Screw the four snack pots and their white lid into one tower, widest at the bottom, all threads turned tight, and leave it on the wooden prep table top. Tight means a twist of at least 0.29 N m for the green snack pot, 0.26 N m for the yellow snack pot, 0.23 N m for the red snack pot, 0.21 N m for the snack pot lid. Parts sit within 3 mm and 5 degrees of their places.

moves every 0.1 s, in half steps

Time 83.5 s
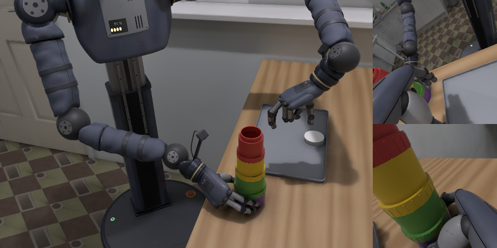C537 R526697426583553515518499402074t515501625i524590626m506591625r490543556l478542551e406658467 L562664460500600500600500504084t515503624i524404626m506404626r490460566l479461559e580589530

L568564569500414500500
L570564568500414500500
L568562565500420500500
L560556558499440498500
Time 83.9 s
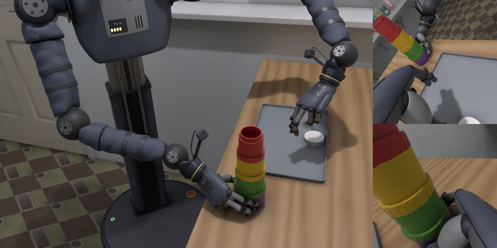C537 R526697426583553515518499402074t515501625i524590626m506591625r490543556l478542551e406658467 L577678475499600500578500563084t515503624i524404626m506404626r490460566l479461559e580590552

L550546548499460498500
L538534536499478498500
L525524525
L511512512500498500500
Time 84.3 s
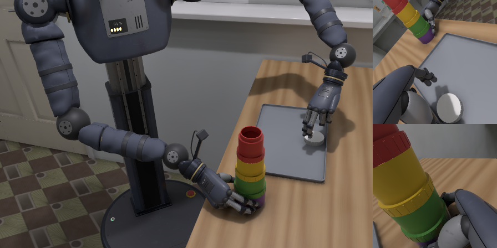C537 R526697426583553515518499402074t515501625i524590626m506591625r490543556l478542551e406658467 L585686484500600500564500577084t515503624i524404626m506404626r490460566l479461559e579590557

hold
hold
L499500498
hold
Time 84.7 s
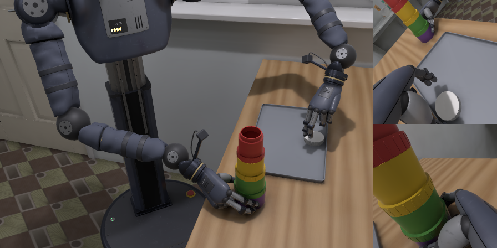C537 R526697426583553515518499402074t515501625i524590626m506591625r490543556l478542551e406658467 L586687484500600500564500577084t515503624i524404626m506404626r490460566l479461559e579590557

L500502500t500499500i500499500
L500510500t500495501i500501500m500502500
L500520500t500496500i500503500m500503500
L500528500t499496500m500504500
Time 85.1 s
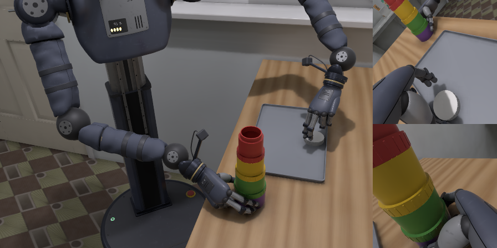C537 R526697426583553515518499402074t515501625i524590626m506591625r490543556l478542551e406658467 L586690484500600500564500577078t516499625i524406626m506406626r490460566l479461559e579591556

L502534499i500503500m500504500
L502532499t500497500i500503500m500504500
L500526500t500499500i500499500m500501500
L500518500t500493500i500502500m500503499r500500499l500500499e503502485
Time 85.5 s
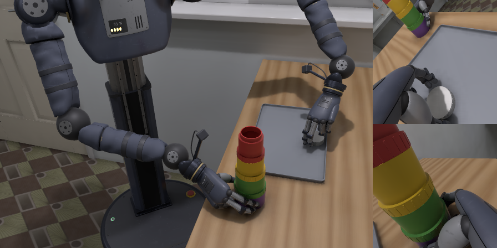C537 R526697426583553515518499402074t515501625i524590626m506591625r490543556l478542551e406658467 L586696484500600500564500577073t515497625i524408626m506410626r490460566l479461559e579594552

L500512500i500507500m500508500r500500501l501500500
Lt500490500i500510500m500512500
L498502501t500491499i500510499m500512500r500500501l500500501
Lt500491500i500511500m500505500
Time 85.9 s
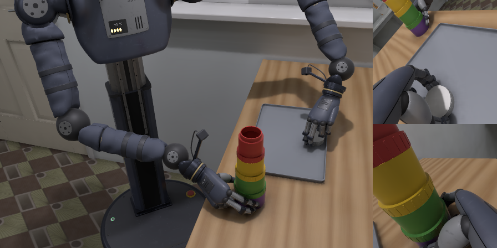C537 R526697426583553515518499402074t515501625i524590626m506591625r490543556l478542551e406658467 L586697484500600500564500577056t515489625i524417626m506419626r490460566l479461560e579594551

Lt500498500i500499500m500502499r500500499
L499494498t500491500i499500500m500504499r500500497l500500498
L499472498t501484498i499503499m500507498l501500497
Rt502530498 L494444494t501485498r500500497
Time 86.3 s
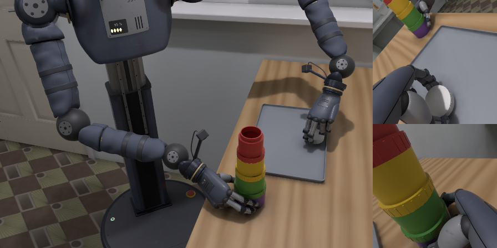C537 R526697426583553515518499402074t515501625i524590626m506591625r490543556l478542551e406658467 L586693484500600500564500577055t515488625i523418625m506418625r490460564l479461558e579593552

L481422483500494500500t501484498i500508500m500511498r500500497l501499497
L467412470500486500500t500485498m500512498
L461422462500470500500r500500497l501500498
L460438461500458500500t500484498i499507499r500500497l500500498
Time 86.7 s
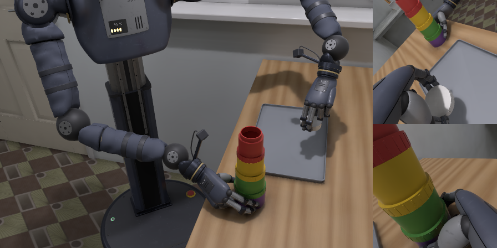C537 R526697426583553515518499402074t515501625i524590626m506591625r490543556l478542551e406658467 L579676477501600500551500586054t515488624i524419626m506420625r491460560l479460555e578588561

L460446461500452500500
L462450464500452500500m500510498r499499497l500500498
L464454468499452503500
L466456468499452503500l500499498
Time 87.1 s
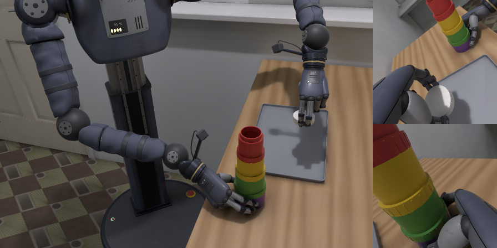C537 R526697426583553515518499402074t515501625i524590626m506591625r490543556l478542551e406659467 L571666470500600500518500598054t515488624i524419625m506420625r490459558l479460553e576586566

L468458467500454500500
L465456467500452500500r500499499
L463452463500448500500
L462450461500444500500r500499499l500499499
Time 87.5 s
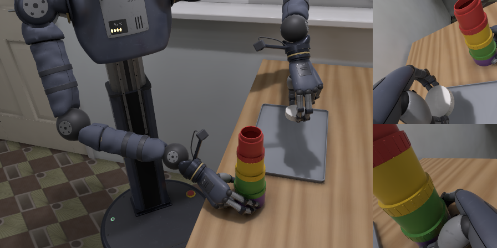C537 R526697426583553515518499402074t515501625i524590626m506591625r490543556l478542551e406659467 L563656463500600500482500598054t515488624i524419625m506420625r490458557l478459552e577586563

L456444454500436500500
L446434443498424501500e519498386
L433428434498414501500e512488337
L427432426500410500500
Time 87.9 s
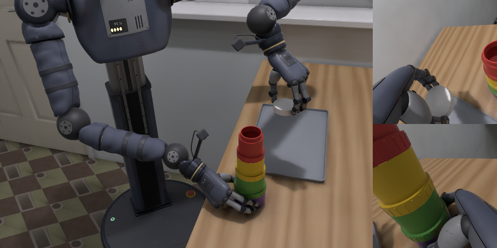C537 R526697426583553515518499402074t515501625i524590626m506591625r490543556l478542551e406658467 L553643452500600499438501578054t515488624i524419625m506420625r490458556l478458551e581586540

L421444420503408501500
L415460417503410501500e434480287
L412478421503424501500e416464316
L423492431502448499500e414446362
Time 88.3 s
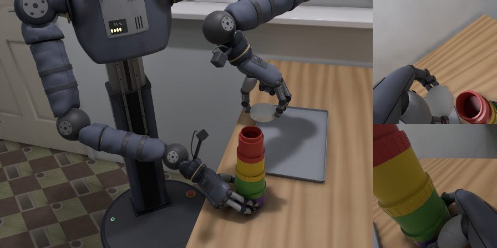C537 R526697426583553515518499402074t515501625i524590626m506591625r490543556l478542551e406658467 L533634433500600500402500522054t515488624i524419625m506420625r490458556l478458551e569581498

L443504447500470500500e429450409
L465518467e453468448
L484522484e475484475
L494514494e491494491
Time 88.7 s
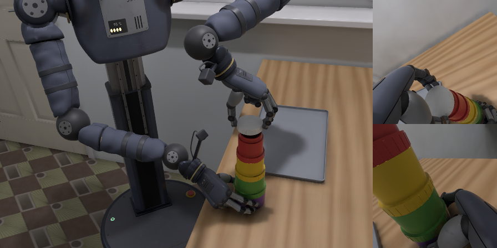C537 R526697426583553515518499402074t515501625i524590626m506591625r490543556l478542551e406658467 L526638427500600500401500513054t515488624i524419625m506420625r490458556l478458551e558573484

L499504498500500500500
hold
hold
L504504500t500480497i499508499m500512497r500499500
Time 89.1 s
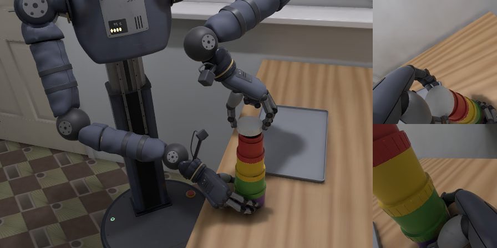C537 R526697426583553515518499402074t515501625i524590626m506591625r490543556l478542551e406658467 L526638426500600500401501513054t515488624i524419625m506420625r490458556l478458551e558573484

L506510499501500502500t501470494i499513499m500516496
L504516500t501469494m500517496
L502518499t501468493i499514498m500518495
L500516500t502468493
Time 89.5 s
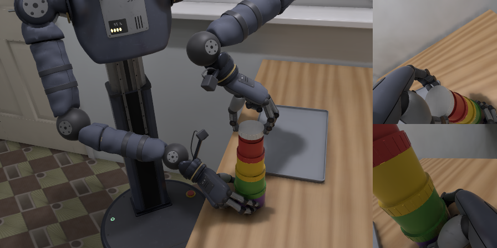C537 R526697426583553515518499402074t515501625i524590626m506591625r490543556l478542551e406658467 L527641426500600500401500513053t514488624i524420625m507420625r490457556l478458551e558575484

L500514500500504500500
L500508500500520500500
Rt500530498m500485498 L500504500500542500500
L500504500500568500500e536492544
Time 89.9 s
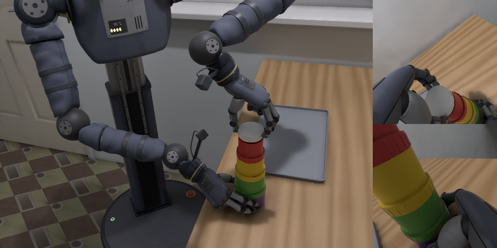C537 R526697426583553515518499402074t515501625i524590626m506591625r490543556l478542551e406658467 L527642426500600500406500534053t515488624i524420625m507420625r490457556l478458551e560575486

L502504499500588500500
L503504501500600500500e553496578
L501504502500602500500
L500504500500602500500e543500581
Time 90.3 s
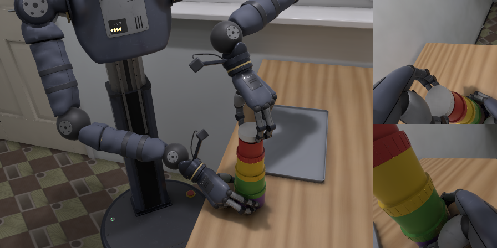C537 R526697426583553515518499402074t515501625i524590626m506591625r490543556l478542551e406658467 L527642426500600500451500587053t515488624i524420625m507420625r490457556l478458551e570574501

L500504500498602501500
L500504500498594501500e524498560
L500504500501582502500e511486535
L501504497500568500500
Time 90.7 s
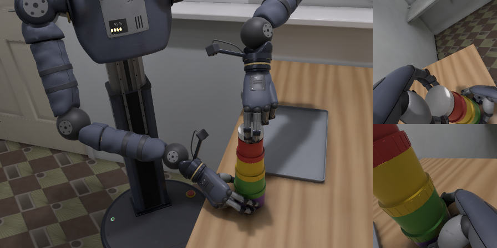C537 R526697426583553515518499402074t515501625i524590626m506591625r490543556l478542551e406658467 L527642426500600501514499599053t515488624i524420625m507420625r490457556l478458551e575572513

L501504497498548501500
L502504499498530501500
L500504500500522500500
L500504500500522500500
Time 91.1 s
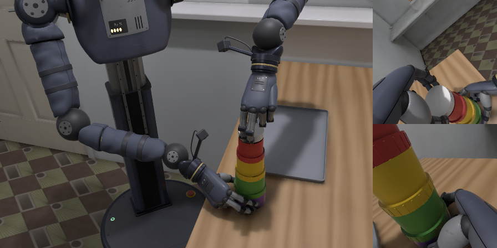C537 R526697426583553515518499402074t515501625i524590626m506591625r490543556l478542551e406659467 L527642426500600500536500593053t515488624i524420625m507420625r490457556l478458551e576573514

L500504500501522502500
L502504499499522503500
L501504497498522501500e500504496
L500504500500522500500
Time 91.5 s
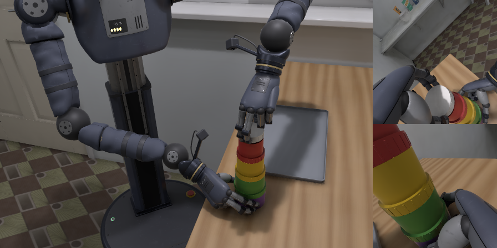C537 R526697426583553515518499402074t515501625i523590626m506591625r490543556l478542551e406658467 L527642426499600500551501586053t515488624i524420625m507420625r490457556l478458551e576574514

L500504500500526500500e502516499
L499504498500544500500e503546496
L499504498500564500500e499570482
L502504499500580500500e490572469
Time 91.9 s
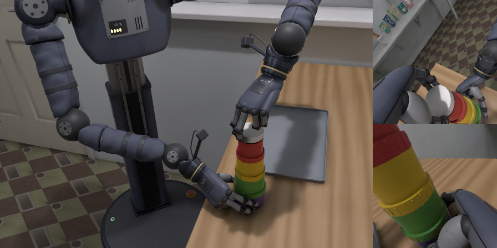C537 R526697426583553515518499402074t515501625i524590626m506591625r490543556l478542551e406659467 L527642426500600500578500562053t515488624i524420625m507420625r490457556l478458551e576582512

L500504500500592500500
L498504501500600500500
L497504499500602500500
L497504499500602500500e451506415
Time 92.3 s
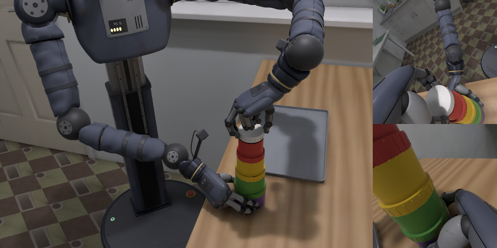C537 R526697426583553515518499402074t515501625i524590626m506591625r490543556l478542551e407658467 L527642426500600499600500495053t516488624i524420625m507420625r490457556l478458551e570590499

L498504501500604500500
L500504500500604500500e439492419
L499504498502604499500
L498504501502602499500e438486434
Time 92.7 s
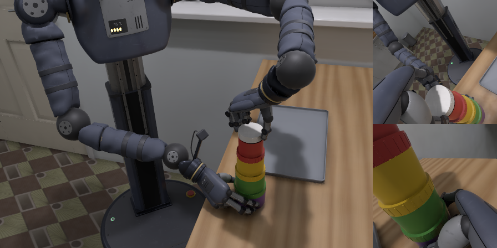C537 R526697426583553515518499402074t515501625i524590626m506591625r490543556l478542551e406658467 L527643426500600499569500428053t516488624i524420625m507420625r490457556l478458551e558589483

L498504501502602499500e445470446
L500504500500594500500e452456458
L500504500500574500500
L500504500502550499500
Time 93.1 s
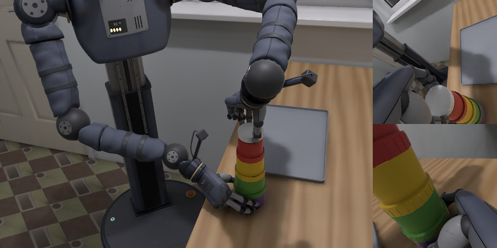C537 R526697426583553515518499402074t515501625i524590626m506591625r490543556l478542551e406658467 L527643426499600500516500401053t516488624i524420625m507420625r490457556l478458551e548582474

L500502500502526499500
L500504500500508500500
hold
hold
L500500500
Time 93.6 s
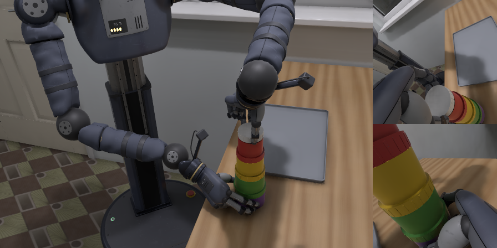C537 R526697426583553515518499402074t515501625i524590626m506591625r490543556l478542551e406658467 L527643426500600500509500400053t516488624i524420625m507420625r490457556l478458551e547582473

hold
hold
hold
L500500500
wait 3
Lt502474495i498511499m499514497
Lt501490499i499504500m500506499
L500502500t500501500i500499500m500499500e497490499
Lt500502500i500498500m501498500e497490499
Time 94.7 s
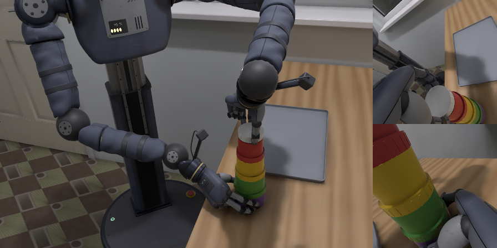C537 R526697426583553515518499402074t515501625i524590626m506591625r490543556l478542551e406659467 L527643426499600500509500400056t516490624i524418625m506419625r490457556l478458551e547581473

L499502498t500502500i500497500m500497500
Lt500503500i500496500m500496500
Lt499508500i500491500m500491500r500502504l500501501
Lt499506500i500494500m500493500r500501504l501502505
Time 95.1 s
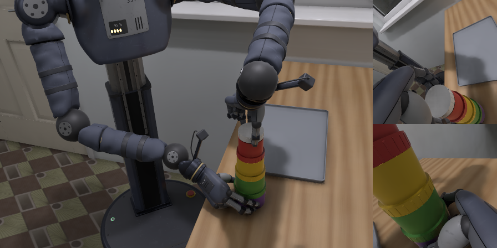C537 R526697426583553515518499402074t515501625i524590626m506591625r490543556l478542551e406659467 L527643426499600500509500400069t515495625i524411625m507412625r490458558l478459551e547581473

Lm500496500r500503504l500501504
Lr500501505l500501503
Lr500501505l500500502
Lt500499500
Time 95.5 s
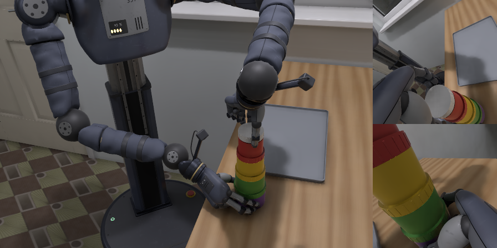C537 R526697426583553515518499402074t515501625i524590626m506591625r490543556l478542551e406659467 L527643426499600500509500400073t515497624i524410625m507410625r490460564l478460556e547581473

L502498499500498500500r500500502l501500502
L502498499500476500500r500500502e505492504
L502498499500450500500r500500501l500500502
L503500501500422500500l500500502
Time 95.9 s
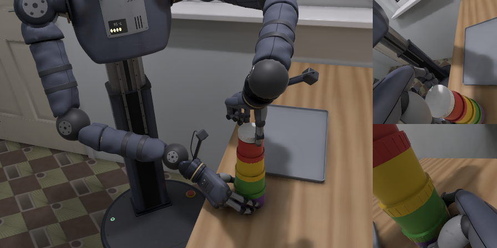C537 R526697426583553515518499402074t515501625i524590626m506591625r490543556l478542551e406658467 L527643426500600500534500406072t515496624i524410625m507410625r490460566l478460558e548580474

L501502502500400500500e549512539
L501500502500390500500
L502498499500388500500
L500498500498388501500
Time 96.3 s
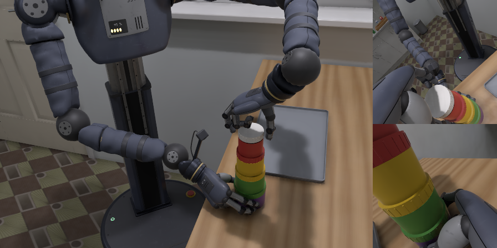C537 R526697426583553515518499402074t515501625i524590626m506591625r490543556l478542551e406658467 L527643426501600500592500460072t515496624i524410625m507410625r490460566l478460559e560582485

L500498500498388501500e566492589
L501498502498388501500
Rt502531498 L500500500498390501500
L498500501499400503500e533474571
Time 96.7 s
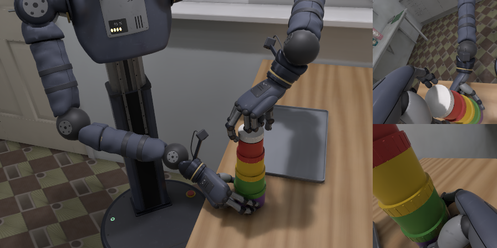C537 R526697426583553515518499402074t515501625i524590626m506591625r490543556l478542551e406658467 L527643426500600501592499540072t515496624i524410625m507410625r490460566l478460559e572580504

L498498501498412501500
L500498500497420499500
L497500499498428501500e502456524
L497500499501438502500
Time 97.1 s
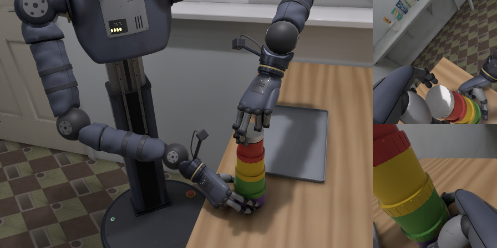C537 R526697426583553515518499402074t515501625i524590626m506591625r490543556l478542551e406658467 L527643426500600500556500583072t515496624i524410625m507410625r490460566l478460559e575572513

L498500501501442502500e495468503
L498500501500440500500e500494504
L500500500500436500500e504524500
L502500499500432500500e505542493
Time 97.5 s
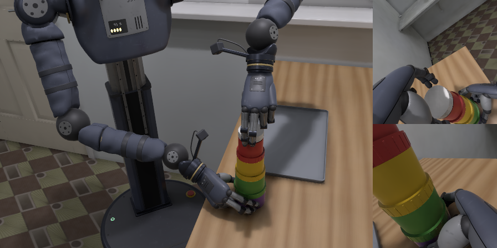C537 R526697426583553515518499402074t515501625i524590626m506591625r490543556l478542551e406658467 L527643426500600500514500599072t515496624i524410625m507410625r490460566l478460559e575570513

L502500499500426500500e502548483
L501500497500412500500
L500498496500398500500
L498498497500400500500
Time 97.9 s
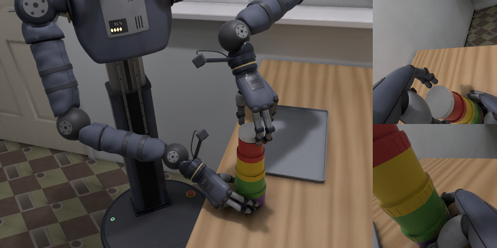C537 R526697426583553515518499402074t515501625i524590626m506591625r490543556l478542551e406658467 L527642426499600500449500586072t515496624i524410625m507410625r490460566l478460559e573577505

L497500499499414498500t500495500i500505500m500505500
L498500501502436499500t500488500i500512500m500512500
L501502502502458499500i500512500m500512500
L500500500502478499500t500490500i500506500m500510500
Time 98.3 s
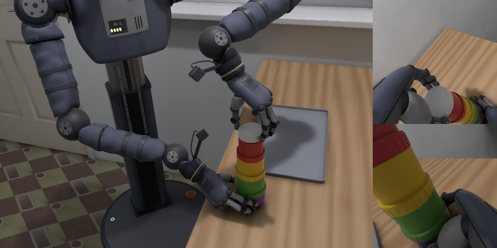C537 R526697426583553515518499402074t515501625i524590626m506591625r490543556l478542551e406658467 L527642426500600499418500558056t514489625i524419625m507418626r490460566l478460559e567578494

L500500500i499502500m499502499r500500499
Lt502480498i499507500m499507498r500500497l500500498
Lt503470494i498513498m499513496l501500497
L500502500500504500500r500500497
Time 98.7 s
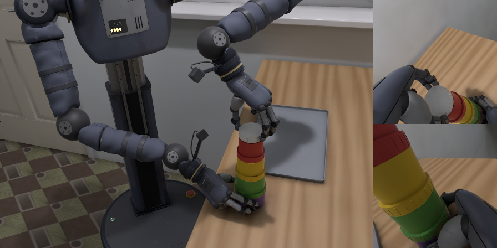C537 R526697426583553515518499402074t515501625i524590626m506591625r490543556l478542551e406658467 L527642426500600500418500557054t515487625i524419626m506418625r490460563l479460557e566578493

L500502500500514500500t503469493i498517497m500517496r500500497l501499498
L501504502500530500500m500517496r500500497l500500498
L500506500500552500500r500500497l500500498
L500506500500570500500r500500497l500500498
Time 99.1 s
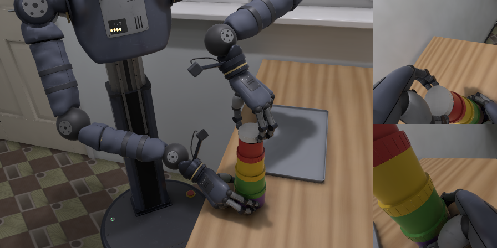C537 R526697426583553515518499402074t515501625i524590626m506591625r490543556l478542551e406658467 L527643426500600500432500574053t516487625i523419625m506419625r490460560l479460555e569578498

L501506502500584500500
L501506502500592500500t501469493i499516498r500499498l500499498
L500506500500594500500
L500506500501596502500
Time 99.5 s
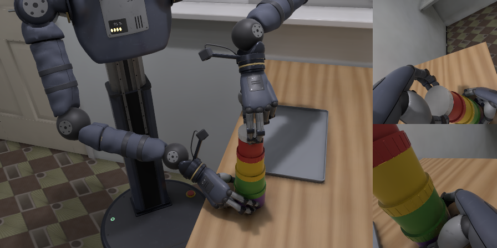C537 R526697426583553515518499402074t515501625i524590626m506591625r490543556l478542551e406658467 L527643426500600500491500600053t516487624i524420625m506419625r490459558l479459552e576579512

L502506499501596502500r499499499l500499499
L502504499500592504500
L502504499500590504500
L502506499498596501500r500499499l500500499
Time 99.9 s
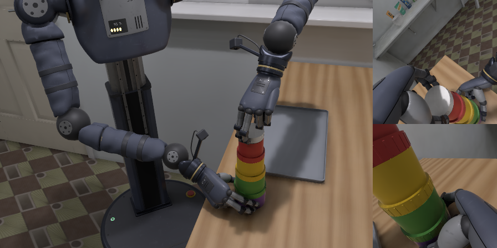C537 R526697426583553515518499402074t516501625i524590626m506591625r490543556l478542551e406658467 L527643426499600501556499583053t516487624i524420625m506419625r490459557l478458552e577581515

L499506498497600499500
L499506498498598501500
L499506498500596500500
L499506498500596500500
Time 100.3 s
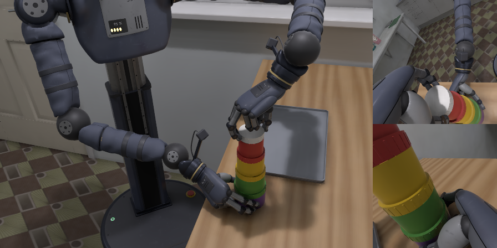C537 R526697426583553515518499402074t516501625i524590626m506591625r490543556l478542551e406658467 L527643426501600499598500518053t516487624i524419625m506419625r490458556l478458551e573588504

L499506498501596502500
Rt500531498 L500506500501596502500
L498506501502598499500t500469493r500499500
L497506499502592499500
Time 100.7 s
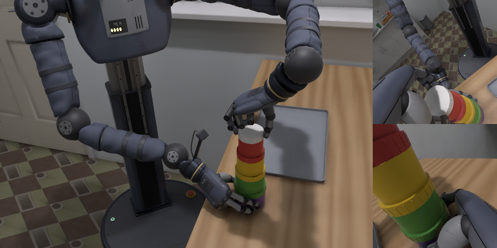C537 R526697426583553515518499402074t515501625i524590626m506591625r490543556l478542551e406658467 L527643426500600499590500457053t516487624i524419625m506419625r490458556l478458551e562590488

L499504498502576499500
L499506498500560500500
L498506501500550500500
L498504501502540499500t496469493m500515497
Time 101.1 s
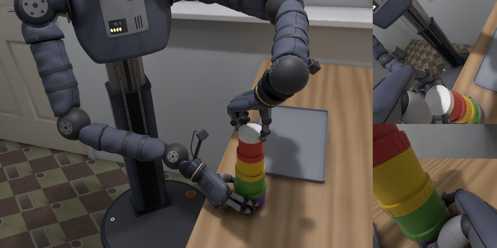C537 R526697426584553514518499402074t516501625i523590626m506591625r490543556l478542551e407658468 L527643426499600499562500421053t519487624i523419625m506420625r490457556l478458551e555590480

L499504498502528499500
L499504498500518500500t493469493
L500506500500514500500
L500504500500514500500
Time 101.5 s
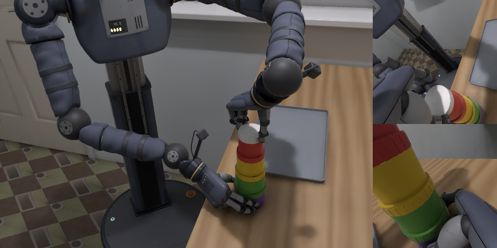C537 R526697426584553514517499401074t516501625i523590626m506591625r490543556l478542551e407659468 L527643426499600500549500413053t518487624i523419625m505420625r490457556l478458551e552590478

L498504501502514499500
L497504499502514499500t492469493m501515497
R500500500500500500500 L499500498500500500500
Rt498531498m501486499
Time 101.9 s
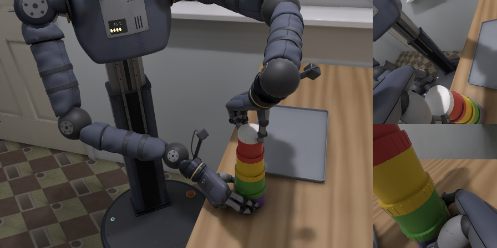C537 R526697426584553513516499401074t516501625i523590626m506591625r490543556l478542551e407659469 L527643426500600500547500412053t517487624i523419625m505419625r490457556l478458551e552590477

hold
L500502500500502500500t493469493i500516498
hold
Rt498526499i499487500m500488499 Lt496474495i500514498m501513497
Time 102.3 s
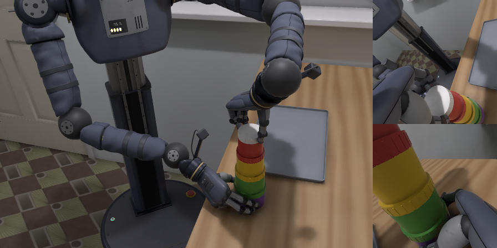C537 R526697426584553513516499401074t516501625i523590626m506591625r490543556l478542551e407659469 L527643426500600500548500412053t516487624i524419625m506419625r490457556l478458551e552590477

R500500500t499511501i500495501m500495500 L500500500t497489499i500506500m501506499
Rt500499500i500501500m500501500 Lt500501500i499499500m500499500e499490498
R500498500t500498500i500502500m500502500 L500498500t500501500i499498500m500498500
Rt500498500i500503500m500503500 L497498499t499502500i500497500m500497500e498486497
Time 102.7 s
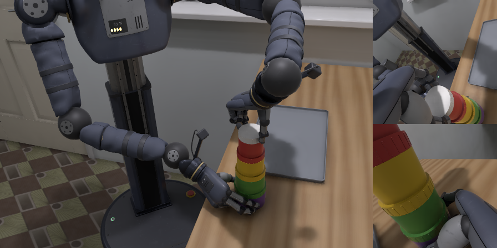C537 R526697426584553513516499401080t516498625i523593626m506593625r490543556l478542551e407659469 L527643426499600500547500412058t518490625i523417625m506417625r490457556l478458551e552589477

R500498500t500497500i500503500m500503500 L497496499t499503500i500496500m500496500e498482497
R500498500t500491498i500507500m500512500r500500503l501498502e500494496 L498490501t498511499i500490500m500490500r500501502l500501503e500484500
R500496500t499491498i500508499m500512500r500499504l501498503e503490501 L498474501500498500500t499514500i500486500m500486500r500502506e503476501
Ri500507499r500498507l500498506 L501458502500492500500t499511500i500490500m500490500r500501505l501502506e505470504
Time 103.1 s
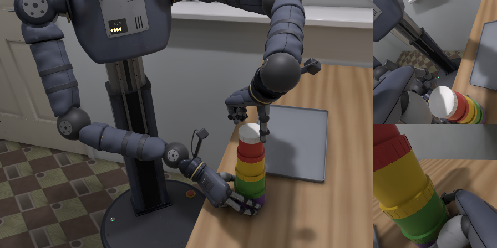C537 R526696425584553514517499401096t516491623i523600626m506603625r490542559l479540553e407658468 L527640426500600500547500412077t516499624i523407626m506408626r490458559l478459553e552585477

R493496499i500506499m500503500 L507438505500480500500r500501503l501501504e516468516
R482488496r500501503l501499503 L515422510500466500500r500500502l500500503e528468526
R469480494r500500502l501500502 L532426525500458500500r500500502l500500502e546468550
R456474495r500500502l501500502 L552438544500456500500t500499500r500500502e559474565
